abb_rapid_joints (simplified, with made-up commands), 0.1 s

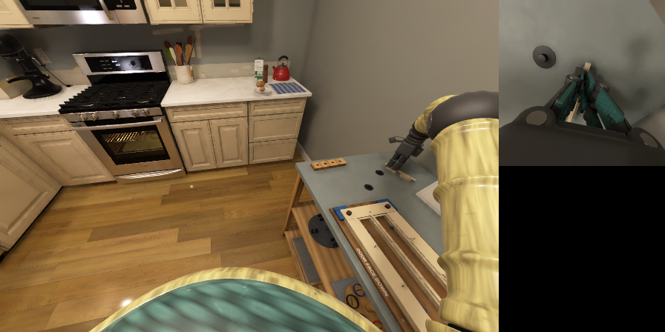R joints 110 6 -25 50 24 -63 -78, 968 -482 34, 0 0 -100, 78 -63 0, 7. Torso joints 624. Base. Camera 129 26 618, 69 23 -68, 32 -95 0
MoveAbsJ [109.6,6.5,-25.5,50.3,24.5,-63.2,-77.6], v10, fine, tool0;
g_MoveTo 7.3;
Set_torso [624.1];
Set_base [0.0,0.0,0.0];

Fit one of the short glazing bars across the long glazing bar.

MoveAbsJ [110.2,6.5,-25.5,50.4,24.3,-63.5,-77.6], v30, fine, tool0;
g_MoveTo 0.0;
